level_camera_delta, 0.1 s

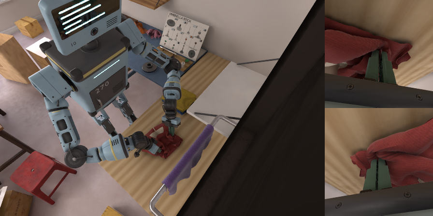R -63 1048 430, 45 89 8, -68 28 67, 1. L 21 1043 542, 3 89 -46, 83 -28 -49, 4. Base. Camera 1854, -3 81 58, 100 4 0

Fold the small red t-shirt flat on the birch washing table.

R500506500500500500499 L500500500500500500498
